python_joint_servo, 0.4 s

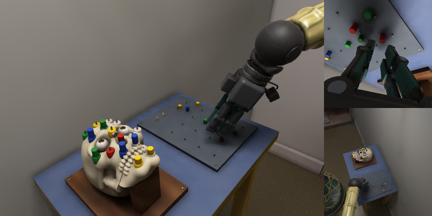R joints 123 57 60 139 -96 -56 41, 559 -129 54, 31 28 -91, -67 74 0, 23. Torso joints 460. Camera 240 244 414, 71 -46 -54, -57 -82 -5
arm.servo_j([2.155, 0.990, 1.039, 2.427, -1.675, -0.975, 0.713])
arm.gripper.move(0.023)
torso.move(0.460)

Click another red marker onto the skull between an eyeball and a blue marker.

arm.servo_j([2.145, 0.986, 1.028, 2.429, -1.700, -0.967, 0.727])
